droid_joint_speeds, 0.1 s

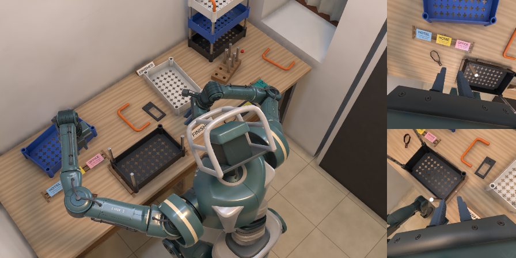R joints 55 50 -40 132 78 -92 17, 397 -140 919, 31 39 -87, 78 -62 1, 27. L joints 105 41 -94 73 99 -99 32, 549 277 958, 0 0 -100, 0 -100 0, 27. Torso joints 279. Base. Camera -321 501 2317, 40 -38 -84, -68 -74 1

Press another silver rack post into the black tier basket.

[-0.28, 0.56, 0.31, -0.24, 0.11, 0.25, -0.24, 0.75, 0.00, 0.00, 0.00, 0.00, 0.00, 0.00, 0.00, 0.76, 0.000, 0.000, 0.000, 0.00]
